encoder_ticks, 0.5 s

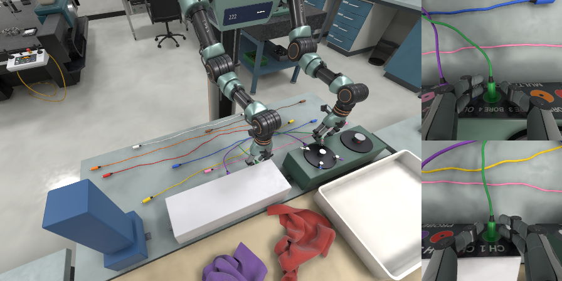R joints 37 -6 53 -2 -90 -91, 602 -166 910, -1 6 -100, -8 99 6, 25, tips 0 -22 146, 12 20 147, -12 20 146. L joints 36 -6 55 -1 -90 -93, 600 171 908, 0 -6 -100, 11 99 -6, 29, tips 0 24 145, 12 -23 146, -12 -23 147. Torso joints 861. Base. Camera 945 -492 1571, -61 22 -76, 37 93 -3
2469,1977,2653,2030,1020,1013,25,0,-22,146,12,20,147,-12,20,146,2458,1983,2670,2034,1018,989,29,0,24,145,12,-23,146,-12,-23,147,861,0,0,2048

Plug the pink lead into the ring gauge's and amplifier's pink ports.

2431,1974,2758,2024,954,1015,28,0,-23,146,12,22,147,-12,21,147,2418,1980,2782,2029,947,991,28,0,24,145,12,-23,146,-12,-22,147,861,0,0,2048
